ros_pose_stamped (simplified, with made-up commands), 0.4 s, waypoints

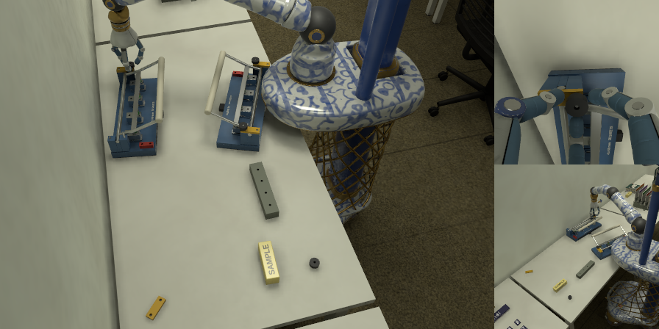R 635 -250 112, 1 0 -100, -75 66 -1, 34, tips 0 -25 147, 22 12 147, -22 12 147. Base. Camera 549 1096 1158, -15 -60 -78, -97 24 0
pose: {position: {x: 0.6351, y: -0.2499, z: 0.1117}, orientation: {x: -0.410, y: 0.912, z: -0.004, w: 0.005}}
gripper: {position: 0.0339}
thumb: {thumb_x: 0.0000, thumb_y: -0.0251, thumb_z: 0.1468}
index: {index_x: 0.0215, index_y: 0.0123, index_z: 0.1466}
middle: {middle_x: -0.0217, middle_y: 0.0123, middle_z: 0.1468}
base: {forward: 0.0000, left: 0.0000, turn_left: 0.000}

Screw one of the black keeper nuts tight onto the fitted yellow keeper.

pose: {position: {x: 0.6350, y: -0.2496, z: 0.1109}, orientation: {x: -0.410, y: 0.912, z: -0.003, w: 0.006}}
gripper: {position: 0.0247}
thumb: {thumb_x: 0.0000, thumb_y: -0.0201, thumb_z: 0.1468}
index: {index_x: 0.0175, index_y: 0.0103, index_z: 0.1466}
middle: {middle_x: -0.0167, middle_y: 0.0093, middle_z: 0.1468}
